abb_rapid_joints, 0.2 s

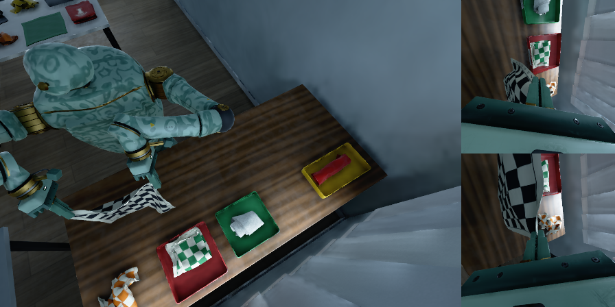R joints 140 48 -103 124 -108 83 -50, 484 -147 351, 48 21 -85, 84 16 52, 2. L joints 108 34 -65 121 132 -140 35, 483 125 349, 50 0 -87, 86 -17 49, 2. Torso joints 256. Base. Camera 750 286 1005, -39 14 -91, 35 94 0
T_ROB_R: MoveAbsJ [140.4,48.5,-103.0,123.8,-108.4,82.8,-49.8], vmax, fine, tool0;
T_ROB_R: g_MoveTo 2.0;
T_ROB_L: MoveAbsJ [108.1,33.8,-65.4,120.8,132.5,-139.6,34.9], vmax, fine, tool0;
T_ROB_L: g_MoveTo 1.9;
Set_torso [255.7];
Set_base [0.0,0.0,0.0];

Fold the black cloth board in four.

T_ROB_R: MoveAbsJ [140.5,48.7,-103.0,124.0,-108.4,82.9,-49.9], vmax, fine, tool0;
T_ROB_R: g_MoveTo 3.5;
T_ROB_L: MoveAbsJ [108.3,33.7,-65.5,120.9,132.6,-139.6,35.1], vmax, fine, tool0;
T_ROB_L: g_MoveTo 3.4;
Set_base [13.9,23.8,5.4];
